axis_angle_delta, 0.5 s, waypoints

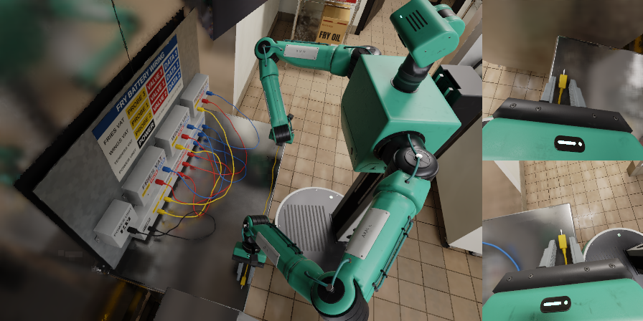R 319 -241 20, -16 -59 -79, -97 26 0, 28. L 497 429 19, 14 59 -79, 97 -24 0, 28. Base. Camera 558 693 1043, -3 -61 -79, -100 -2 5

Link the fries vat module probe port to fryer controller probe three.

right position: 0.0 0.0 -0.6; rotation: 0.82 -0.51 0.25 0.2
left position: 0.0 0.1 -0.6; rotation: -0.66 -0.73 -0.15 0.2
base: 0.0 0.0 0.0
